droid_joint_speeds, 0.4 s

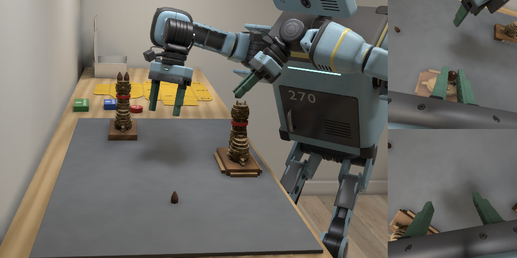R joints 145 43 -104 92 -85 80 48, 608 -252 162, 26 0 -97, 0 -100 0, 70. L joints 130 17 -78 110 -108 71 47, 495 -88 217, 43 -51 -74, -76 -65 0, 16. Torso joints 327. Base. Camera 1667 524 515, -80 -52 -30, -55 83 4

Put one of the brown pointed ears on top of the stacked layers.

[0.00, 0.00, 0.00, 0.00, 0.00, 0.00, 0.00, 0.36, -0.04, 0.00, -0.03, 0.02, -0.05, -0.02, 0.01, 0.93, 0.000, 0.000, 0.000, 0.000]
